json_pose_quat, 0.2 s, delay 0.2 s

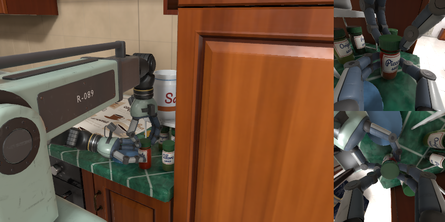R 547 -60 94, 1 0 -100, 95 -32 1, 31, tips 0 -24 145, 12 26 146, -12 22 145. L 547 -52 43, 38 -90 -18, -92 -39 0, 35, tips 0 26 145, 12 -25 147, -12 -25 147. Camera -50 -489 461, 81 48 -34, 51 -86 1
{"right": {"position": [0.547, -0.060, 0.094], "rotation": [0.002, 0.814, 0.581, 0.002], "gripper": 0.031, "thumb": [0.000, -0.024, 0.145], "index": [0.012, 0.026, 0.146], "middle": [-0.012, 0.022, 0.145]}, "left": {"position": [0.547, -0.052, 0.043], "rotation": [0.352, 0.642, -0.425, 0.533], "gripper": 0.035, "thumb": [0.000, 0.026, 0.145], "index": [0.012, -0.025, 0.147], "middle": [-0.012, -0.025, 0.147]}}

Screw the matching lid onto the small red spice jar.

{"right": {"position": [0.547, -0.057, 0.091], "rotation": [-0.001, 0.992, 0.126, 0.000], "gripper": 0.016, "thumb": [0.000, -0.002, 0.136], "index": [0.012, 0.007, 0.140], "middle": [-0.012, 0.008, 0.141]}, "left": {"position": [0.547, -0.052, 0.039], "rotation": [0.351, 0.644, -0.425, 0.531], "gripper": 0.020, "thumb": [0.000, 0.004, 0.136], "index": [0.012, -0.006, 0.140], "middle": [-0.012, -0.006, 0.141]}}
